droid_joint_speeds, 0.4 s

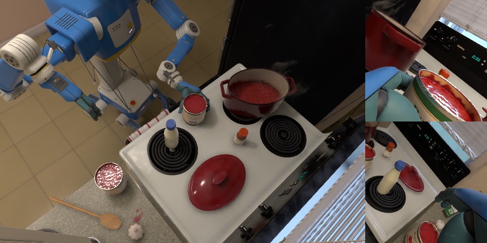R joints 1 96 53 100 -82 105 -165, 387 -475 305, 0 0 -100, 100 0 0, 96, tips 15 -37 106, 21 130 107, 4 130 108. L joints 56 13 -58 95 -18 -72 153, 647 -161 66, 64 -74 -21, -76 -65 -1, 96, tips 15 15 122, 21 -104 125, 4 -99 125. Torso joints 493. Base. Camera 882 -647 1048, -23 38 -90, 83 56 2

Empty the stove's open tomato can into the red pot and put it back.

[0.00, 0.00, 0.00, 0.00, 0.00, 0.00, 0.00, 0.00, 0.000, 0.000, 0.000, 0.000, 0.000, 0.000, 0.000, 0.000, 0.000, 0.02, 0.00, 0.02, 0.02, 0.02, -0.02, -0.03, 0.18, 0.001, -0.058, 0.006, -0.002, 0.035, 0.004, 0.000, 0.024, 0.000, 0.000, 0.000, 0.000, 0.000]
